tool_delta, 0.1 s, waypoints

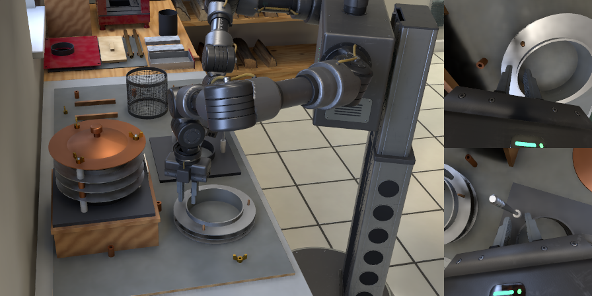R -68 946 1487, -37 86 -34, -68 0 73, 28. L -58 960 1287, 0 100 0, 97 0 -24, 24. Base. Camera 1019, 2 53 85, 100 -3 0

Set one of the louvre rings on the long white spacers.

R507527440500500501504 L501500511500500500500 B500500500
